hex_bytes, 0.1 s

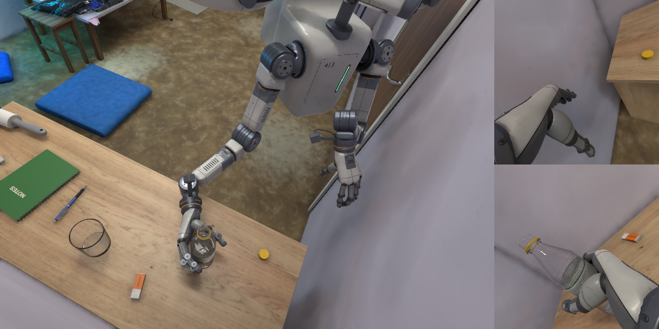R 9 703 211, 76 0 -65, -65 0 -76, 73, tips 15 3 125, 21 92 126, 4 90 125, -12 90 122, -27 85 109. L 374 675 428, 0 100 0, -35 0 94, 96, tips 15 12 123, 21 -106 124, 4 -106 125, -13 -107 122, -28 -104 102. Camera 792, 12 80 58, 99 -15 0

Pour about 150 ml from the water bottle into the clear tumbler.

8008008008008008004F58018218008007F28008007E88008007E88008018147FF800800800800800800000800800800800800800800800800800800800800800800
